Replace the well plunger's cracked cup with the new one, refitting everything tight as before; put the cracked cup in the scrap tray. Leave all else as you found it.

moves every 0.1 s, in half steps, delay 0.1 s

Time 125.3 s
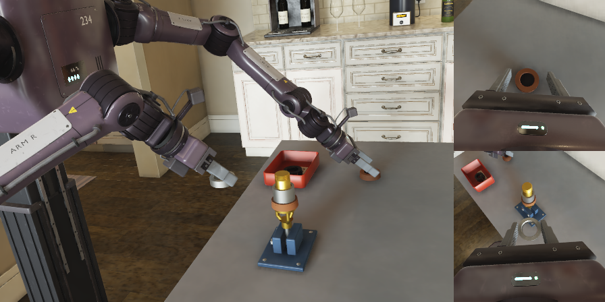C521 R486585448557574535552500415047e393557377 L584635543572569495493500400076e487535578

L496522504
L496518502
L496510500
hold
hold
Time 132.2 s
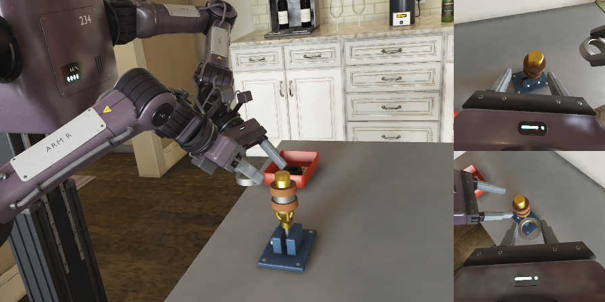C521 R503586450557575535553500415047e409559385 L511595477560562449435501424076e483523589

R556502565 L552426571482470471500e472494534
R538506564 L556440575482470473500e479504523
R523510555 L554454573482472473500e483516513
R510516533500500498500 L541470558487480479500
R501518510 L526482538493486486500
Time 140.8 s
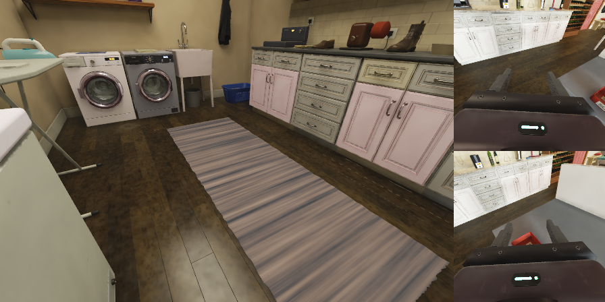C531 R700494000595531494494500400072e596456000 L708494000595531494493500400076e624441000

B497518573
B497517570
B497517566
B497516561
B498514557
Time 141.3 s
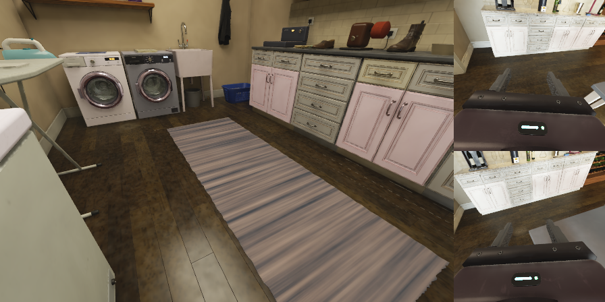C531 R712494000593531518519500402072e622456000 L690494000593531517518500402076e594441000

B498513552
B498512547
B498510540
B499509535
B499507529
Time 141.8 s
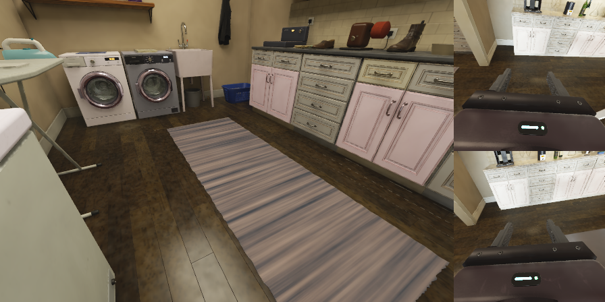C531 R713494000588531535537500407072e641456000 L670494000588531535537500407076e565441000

B500505522
B500504516
B500503509
hold
B503500500
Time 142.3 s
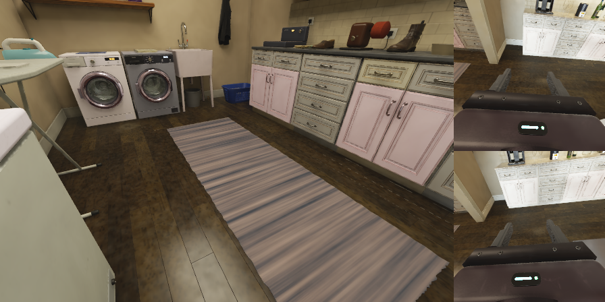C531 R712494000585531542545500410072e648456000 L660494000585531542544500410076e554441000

B507500500
B512500500
R501500502500502500500 B516500500
B521500500
B525500500
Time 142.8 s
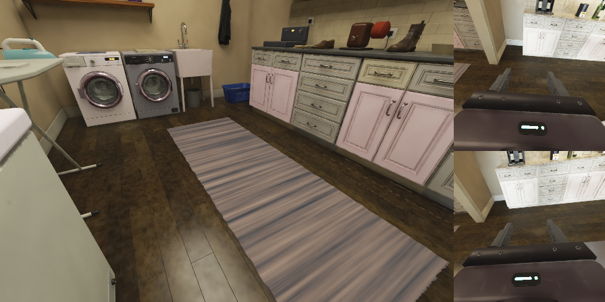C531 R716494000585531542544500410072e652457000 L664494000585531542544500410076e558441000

B528500500
B532500500
B536500500
B539500500
B542500500
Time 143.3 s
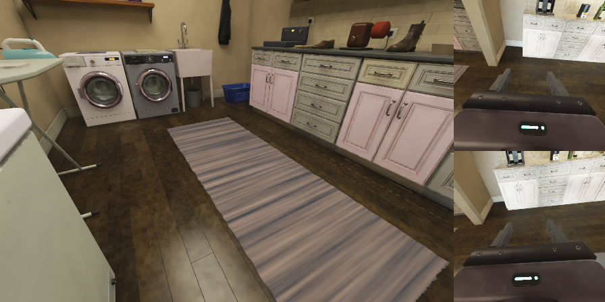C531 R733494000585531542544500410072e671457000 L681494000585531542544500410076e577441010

B545500500
B547500500
B550500500
B552500500
B554500500
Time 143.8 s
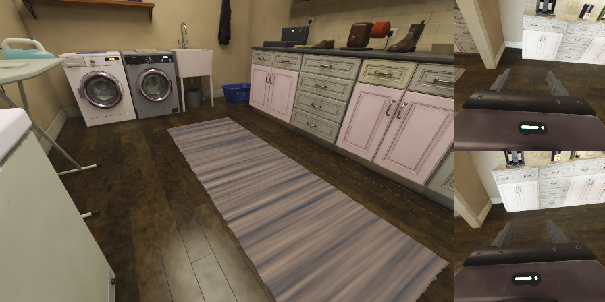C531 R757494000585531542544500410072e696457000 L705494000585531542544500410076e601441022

B556500499
B557500499
B557500500
B558500500
B558500500
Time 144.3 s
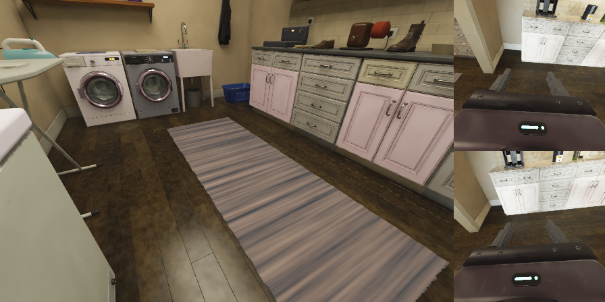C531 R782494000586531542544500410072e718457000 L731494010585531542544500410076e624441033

B557500500
B557500500
B556500500
B555500500
B554499500
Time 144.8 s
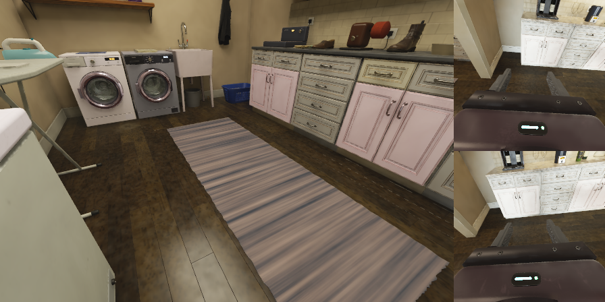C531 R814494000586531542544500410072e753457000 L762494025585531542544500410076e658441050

B552499500
B549500500
B547501500
B544500500
B541500500
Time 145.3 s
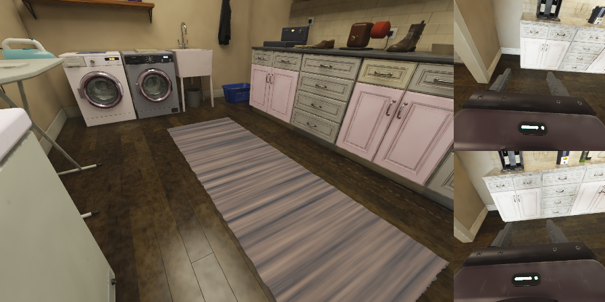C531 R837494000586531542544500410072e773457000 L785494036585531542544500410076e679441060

B538500500
B535500500
B531500500
B527500500
B523500500
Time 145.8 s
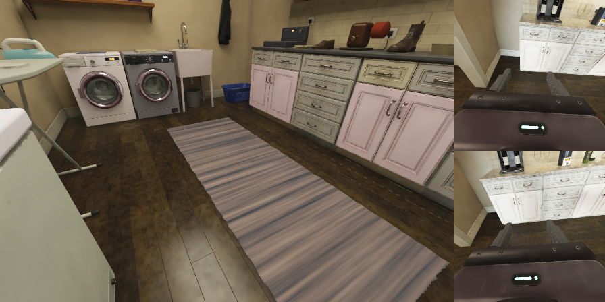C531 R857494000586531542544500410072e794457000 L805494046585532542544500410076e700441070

B519500500
B515500500
B510500500
B506500500
hold
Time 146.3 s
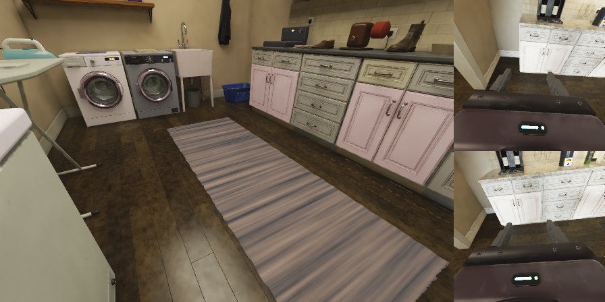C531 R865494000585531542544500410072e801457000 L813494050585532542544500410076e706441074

B504500505
B509500514
B516500523
B522501531
B528501538
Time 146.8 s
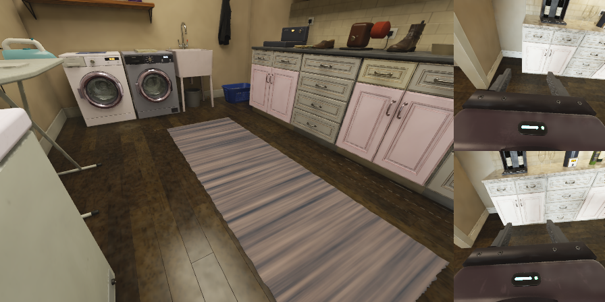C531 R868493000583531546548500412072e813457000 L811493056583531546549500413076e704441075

B533501545
B537502552
B541502559
B545502564
B548503568
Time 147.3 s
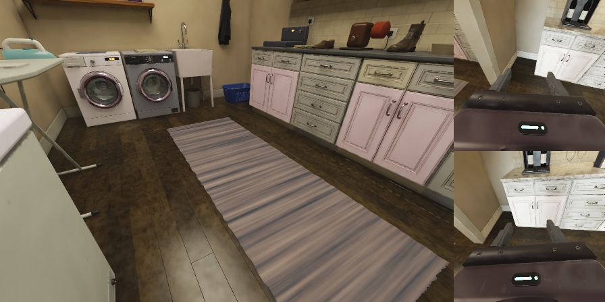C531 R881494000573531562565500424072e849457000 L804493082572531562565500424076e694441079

B551504572
B553504576
B555504578
B555504579
B555504579
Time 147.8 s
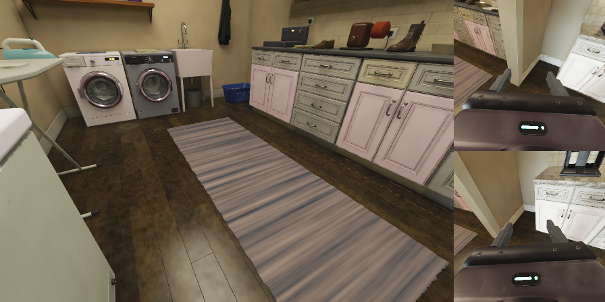C531 R884494053552531580584500446072e886457000 L785494116551531580584500446076e680441082

B555504578
B554504576
B552504574
B549503571
B546503566
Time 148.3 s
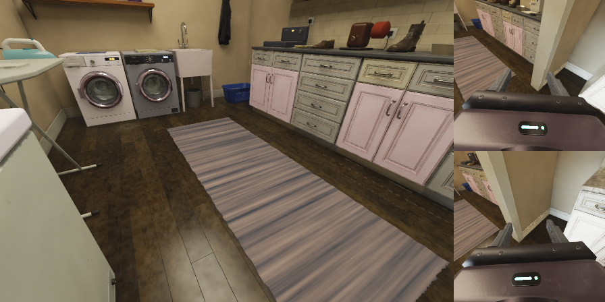C531 R871494107528531591595500470072e903457000 L758494142528532591596500471076e668441080

B543503561
B539502555
B535501549
B530501542
B524501534
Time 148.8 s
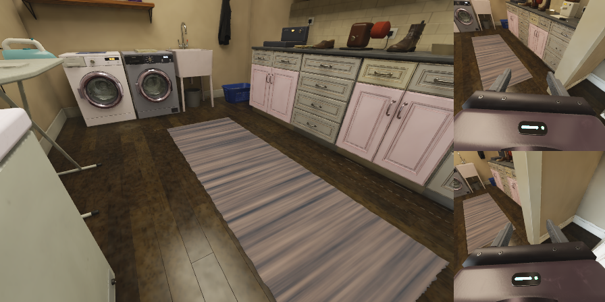C531 R846494152505531595600500494072e907457048 L729494158505532595600500495076e656441076

B518501527
B513500519
B507500510
hold
hold
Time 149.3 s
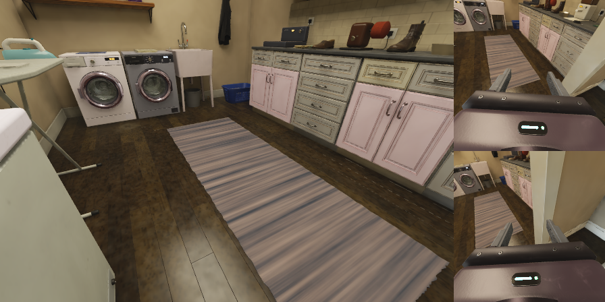C531 R836494164498531595600500502072e905457062 L719494161498531595600500503076e653441074

hold
hold
hold
hold
Le499508493
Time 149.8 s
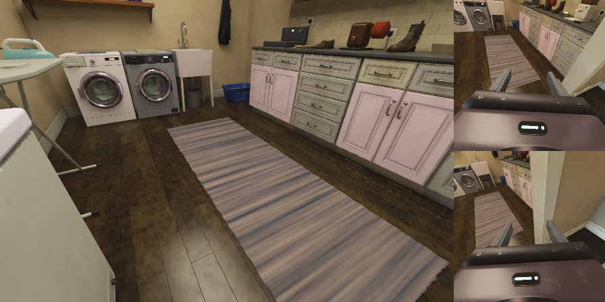C531 R837494163498531595600500502072e905457061 L719494161498531595600500502076e653441074

Le497518480
Le497522477
Le499520483
Le499518483
Le500520480
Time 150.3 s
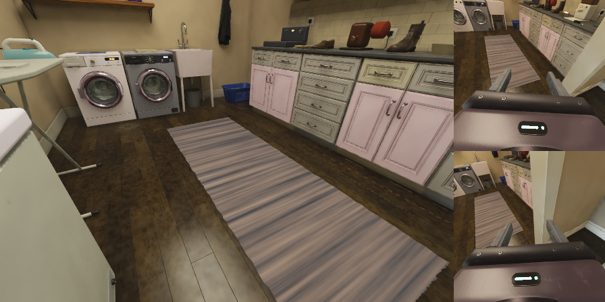C531 R837494163498531595600500502072e905457061 L719494161498531595600500502076e653446069

Le501520482
Le502520483
Le501518482
Le503520480
Le503520480
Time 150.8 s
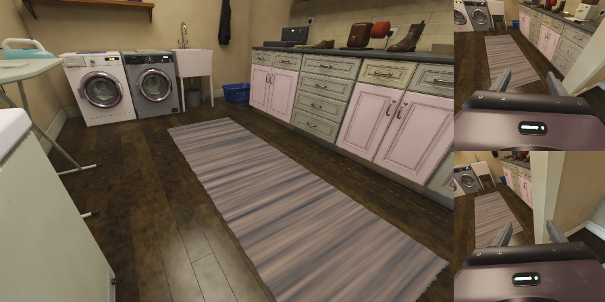C531 R837494164498531595600500502072e905457061 L719494161498532595600500502076e653451065

Le505524481
Le505524481
Le506524478
Le507524477
Le510528474
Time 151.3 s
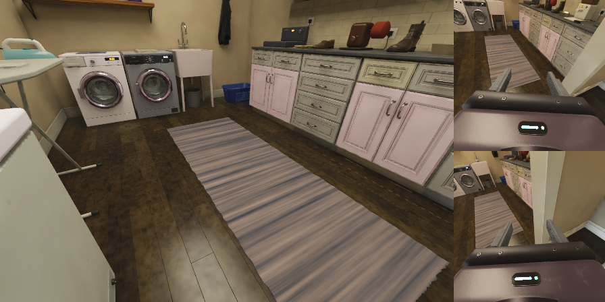C531 R837494164498531595600500502072e905457061 L719494161498531595600500502076e654458057

Le514532472
Le514534469
Le517536467
Le523540464
Le528544461
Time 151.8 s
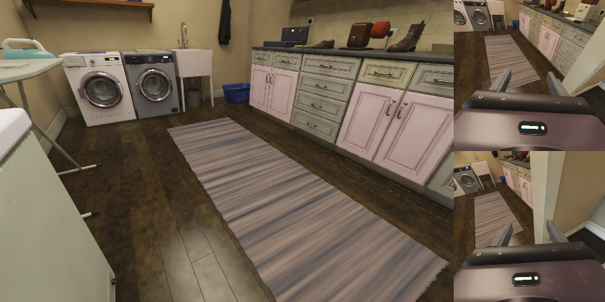C531 R837494164498531595600500502072e905457061 L719494161498531595600500502076e659467048

Le534546459
Le541548455
Le549550455
Le556552454
Le564552455
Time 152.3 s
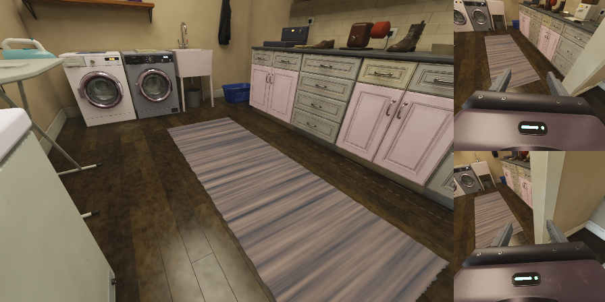C531 R837494164498531595600500502072e905457061 L719494161498532595600500502076e668478038

Le571548458
Le576544461
L498500497e565534473
Le531518488
hold
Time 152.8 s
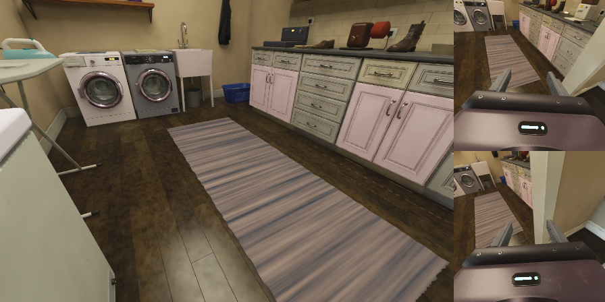C531 R837494164498531595600500502072e905457061 L719494161498531595600500502076e687491026

L499498498
hold
hold
Re497508492
Re493520481
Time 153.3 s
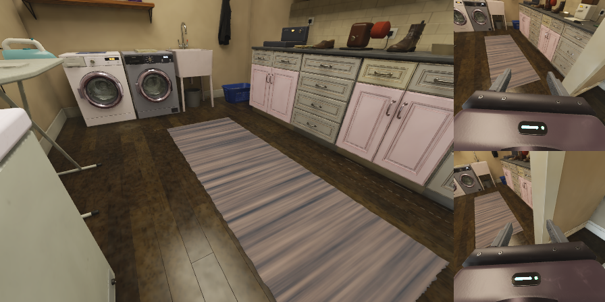C531 R837494164498531595600500502072e905457061 L719494161498531595600500502076e687491026

R498500497e489530473
Re487534470
Re483536465
Re478540462
Re473544458
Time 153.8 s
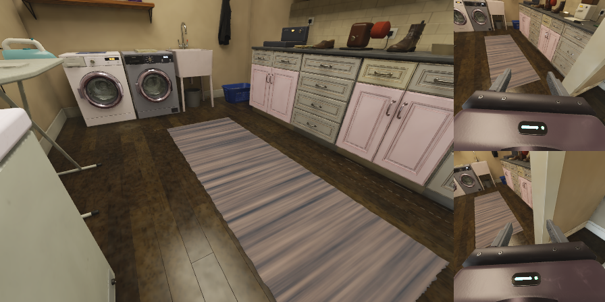C531 R837494164498531595600500502072e902465054 L719494161498531595600500502076e687490026

Re467546454
Re460548452
Re453550453
Re446550453
Re439548454
